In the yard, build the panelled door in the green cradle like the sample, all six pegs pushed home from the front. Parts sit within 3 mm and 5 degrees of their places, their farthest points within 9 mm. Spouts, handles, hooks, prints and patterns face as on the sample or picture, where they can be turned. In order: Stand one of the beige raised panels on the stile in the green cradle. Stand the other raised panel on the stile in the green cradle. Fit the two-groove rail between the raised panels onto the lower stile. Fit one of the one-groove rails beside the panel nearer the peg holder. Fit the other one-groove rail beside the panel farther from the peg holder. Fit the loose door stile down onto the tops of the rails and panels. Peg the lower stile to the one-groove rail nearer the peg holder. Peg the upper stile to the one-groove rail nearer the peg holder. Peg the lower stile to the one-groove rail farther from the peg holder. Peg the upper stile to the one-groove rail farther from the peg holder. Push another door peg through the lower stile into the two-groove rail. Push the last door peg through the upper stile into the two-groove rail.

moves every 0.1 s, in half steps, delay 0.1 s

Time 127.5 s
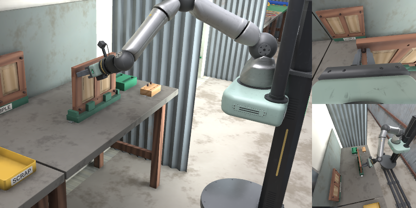C523 R429625596419542541545500589020e533545616

R516496492
R530494488498502499506
R546496495489508501500
R559502512476514504500e516476528
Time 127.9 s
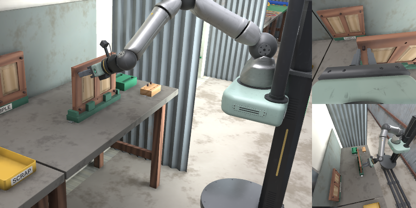C523 R435624594420543541547504588025e535541617

R560512546457526510500e519482557
R557524574441536515500e523488578
R557532587432540516500e529492590
R558532588432542516500e535496598
